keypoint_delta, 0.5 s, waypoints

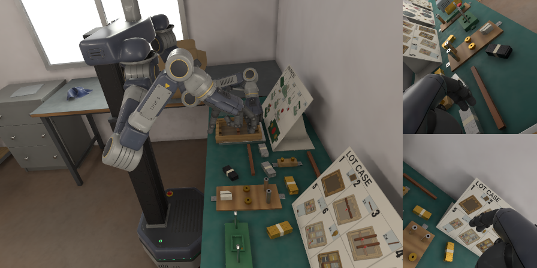R 37 410 611, 0 100 0, 100 0 -5, 96, tips 15 -12 123, 23 106 124, 6 106 125, -9 40 66, -21 39 60. L 153 673 1001, 0 100 -4, 5 4 100, 47, tips 15 -16 124, 24 -78 125, 7 -78 126, -10 -40 66, -22 -39 59. Base. Camera 782, -7 56 82, 99 12 0

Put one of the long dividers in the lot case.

R500500500500500501500500501t500500500i500500500m500500500r500500500l500500500 L500500500500500500500500500t500500500i500500500m500500500r500500500l500500500 B524561499
